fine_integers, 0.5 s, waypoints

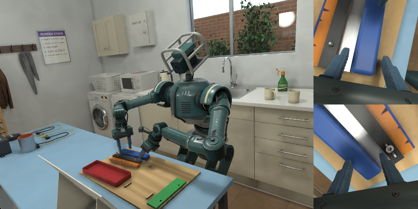R 441 -140 67, 0 0 -100, 99 -16 0, 50. L 384 -30 45, 21 -59 -78, -94 -33 0, 59. Base. Camera 935 935 599, -55 -79 -25, -80 59 -11
44089,-14019,6651,23893,20359,-53,4969,38429,-3022,4467,21629,-15376,7599,5884,0,0,0

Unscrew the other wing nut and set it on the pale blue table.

43957,-14004,6055,23914,20370,-81,4968,38494,-3188,3820,21635,-15369,7606,3085,13,1,1
